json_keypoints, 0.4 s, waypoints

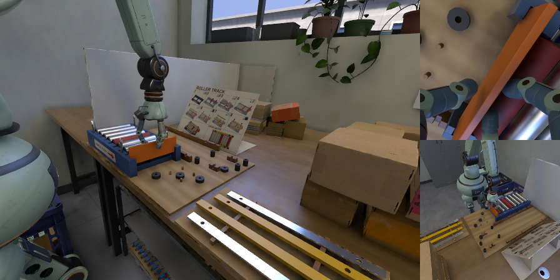R 368 -14 850, -4 -3 -100, 1 100 -3, 30, tips 0 -23 147, 19 12 146, -20 12 146. Base. Camera 15 -581 1108, 71 62 -34, 67 -74 6
{"arm": {"points": [373.0, -10.7, 969.8, 368.0, -39.0, 850.7, 368.6, 10.5, 849.2], "thumb": [0.0, -22.9, 146.8], "index": [19.4, 11.7, 146.5], "middle": [-19.6, 11.6, 146.5]}, "base": [0.0, 0.0, 0.000]}

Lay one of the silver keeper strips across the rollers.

{"arm": {"points": [366.7, -36.9, 1014.4, 361.8, -69.9, 895.4, 362.5, -10.9, 893.6], "thumb": [0.0, -27.9, 146.8], "index": [24.4, 13.7, 146.5], "middle": [-24.6, 13.6, 146.5]}, "base": [0.1, 0.0, 0.000]}
